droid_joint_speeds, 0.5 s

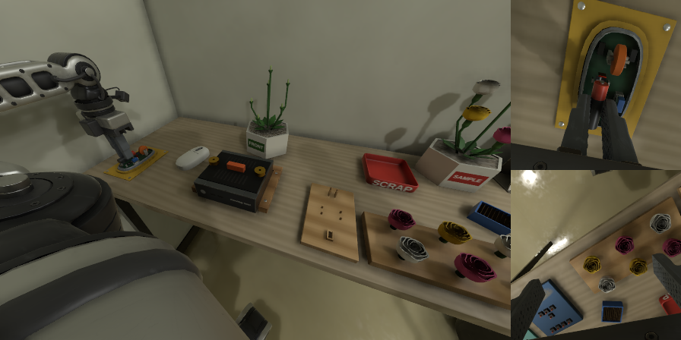R joints 145 43 -113 104 -48 98 -124, 359 -184 1023, 0 0 -100, 0 100 0, 110. L joints 75 123 -73 101 -81 93 -1, 174 602 842, 0 0 -100, 34 -94 0, 13. Torso joints 238. Base. Head 40 40. Camera 105 55 1120, 59 49 -64, 64 -77 0

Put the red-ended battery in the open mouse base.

[0.00, 0.00, 0.00, 0.00, 0.00, 0.00, 0.00, 0.00, 0.00, 0.00, -0.04, 0.00, -0.01, -0.04, 0.02, 1.00, 0.000, 0.000, 0.000, 0.000, 0.00, 0.00]
